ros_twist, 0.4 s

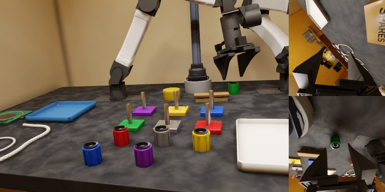R 49 119 62, 23 14 -96, -46 89 2, 65. L 282 304 102, 83 -8 -55, -30 76 -57, 75. Camera 986 14 248, -94 -22 -25, -20 98 -10

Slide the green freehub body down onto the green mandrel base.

right_twist: {linear: {x: 0.032, y: -0.004, z: -0.087}, angular: {x: -0.04, y: 0.00, z: 0.00}}
right_gripper: {position: 0.058}
left_twist: {linear: {x: 0.000, y: 0.000, z: 0.000}, angular: {x: 0.00, y: 0.00, z: 0.00}}
left_gripper: {position: 0.075}
